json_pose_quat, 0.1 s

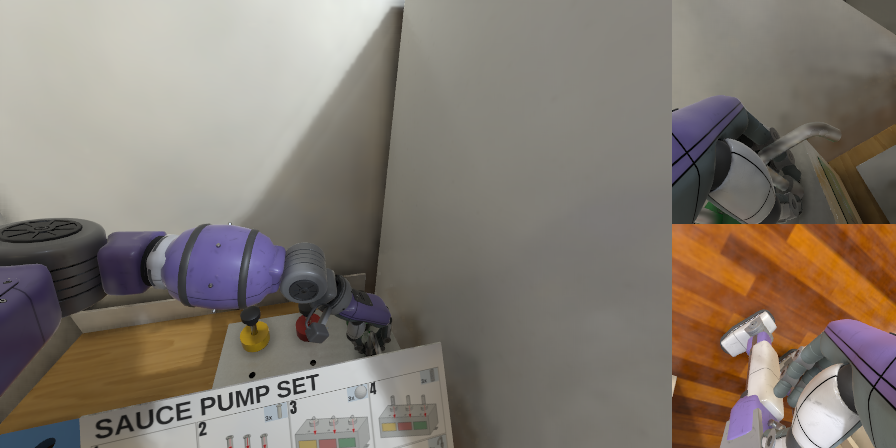R -29 -214 472, 75 43 -50, -60 12 -79, 30, tips 15 25 124, 21 69 125, 4 69 126, -12 70 122. L 473 11 922, 2 -3 -100, -43 90 -4, 8, tips 15 -34 124, 24 -58 125, 6 -56 125, -10 -43 55. Base. Camera 180 18 1331, 88 17 -45, 20 -98 0
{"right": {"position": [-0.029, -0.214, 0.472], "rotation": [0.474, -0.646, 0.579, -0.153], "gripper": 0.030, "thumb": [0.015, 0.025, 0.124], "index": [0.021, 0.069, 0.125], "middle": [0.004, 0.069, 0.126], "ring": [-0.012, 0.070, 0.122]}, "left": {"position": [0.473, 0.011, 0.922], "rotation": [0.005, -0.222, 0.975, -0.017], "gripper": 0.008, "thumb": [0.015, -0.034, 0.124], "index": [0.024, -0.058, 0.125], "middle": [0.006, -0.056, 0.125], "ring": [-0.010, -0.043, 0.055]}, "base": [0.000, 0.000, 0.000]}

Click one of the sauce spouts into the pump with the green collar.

{"right": {"position": [-0.029, -0.214, 0.471]}, "left": {"position": [0.472, 0.012, 0.918], "rotation": [0.003, -0.222, 0.975, -0.017], "gripper": 0.000, "thumb": [0.018, -0.052, 0.118], "index": [0.021, -0.044, 0.120], "middle": [0.006, -0.049, 0.122]}}
